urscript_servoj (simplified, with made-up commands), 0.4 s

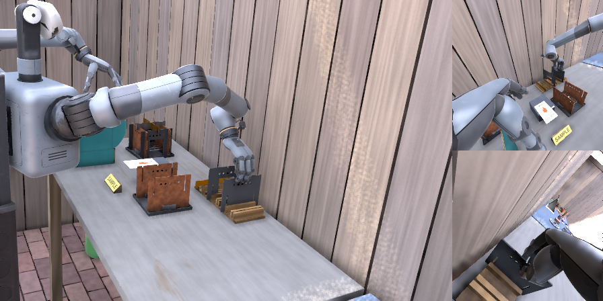R joints 105 61 -124 73 -90 90 -53, 585 -390 130, -2 -8 -100, -21 -97 9, 11, tips 17 32 123, 25 59 125, 6 60 124, -14 59 121. L joints -31 106 56 132 133 -53 21, 419 164 331, -21 -41 -89, -86 51 -4, 96, tips 17 13 122, 29 -106 123, 6 -107 125, -18 -107 121. Torso joints 658. Camera -645 -1295 751, 74 59 -33, 65 -75 10
right: servoj([1.8366, 1.0713, -2.1629, 1.2766, -1.5784, 1.5621, -0.9308])
right: rq_move(227)
right: set_thumb([0.017, 0.032, 0.123])
right: set_index([0.025, 0.059, 0.125])
right: set_middle([0.006, 0.060, 0.124])
right: set_ring([-0.014, 0.059, 0.121])
left: servoj([-0.5332, 1.8455, 0.9844, 2.2966, 2.3212, -0.9196, 0.3618])
left: rq_move(0)
left: set_thumb([0.017, 0.013, 0.122])
left: set_index([0.029, -0.106, 0.123])
left: set_middle([0.006, -0.107, 0.125])
left: set_ring([-0.018, -0.107, 0.121])
set_torso([0.658])

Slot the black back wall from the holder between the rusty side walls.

right: servoj([1.8260, 1.0672, -2.1629, 1.2753, -1.5804, 1.5527, -0.9239])
right: rq_move(255)
right: set_thumb([0.017, 0.038, 0.123])
right: set_index([0.024, 0.052, 0.125])
right: set_middle([0.006, 0.052, 0.125])
right: set_ring([-0.013, 0.052, 0.121])
left: servoj([-0.5333, 1.8469, 0.9839, 2.2958, 2.3220, -0.9191, 0.3612])
